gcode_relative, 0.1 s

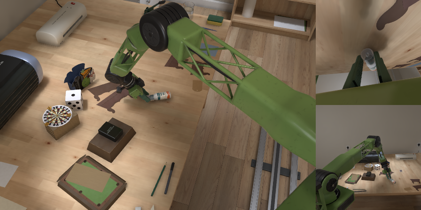R 966 -75 17, -27 -50 -82, 88 -47 0, 30. Camera 109 617 1146, 51 -45 -73, -65 -76 1

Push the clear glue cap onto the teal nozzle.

G91 G1 X0.7 Y1.3 Z0.7 A0.0 B0.0 C0.0 S0.0
